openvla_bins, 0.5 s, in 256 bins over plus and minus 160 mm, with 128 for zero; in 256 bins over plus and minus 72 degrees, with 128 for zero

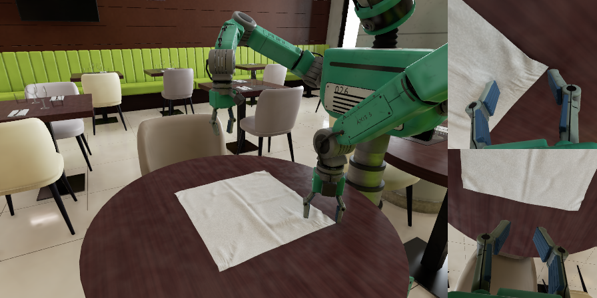R -3 -61 869, 1 92 38, -90 17 -39, 36. L 267 182 714, 1 92 39, 96 9 -25, 69. Base. Camera 1219, -1 -92 -38

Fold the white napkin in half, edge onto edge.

128 128 128 128 128 128 78 119 104 121 128 128 128 152 128 128 128
